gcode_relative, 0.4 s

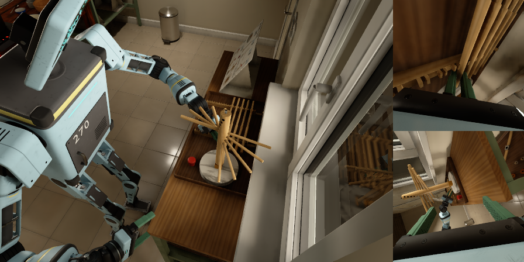R 404 -249 958, 42 83 -37, -17 -33 -93, 110. L 558 249 854, 66 -36 -66, 70 -3 72, 12. Base. Camera 642 -460 1815, -17 60 -78, 96 27 -1

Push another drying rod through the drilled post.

T2 G91 G1 X-21.6 Y10.5 Z27.2 A0.2 B0.7 C-2.9 S0.0
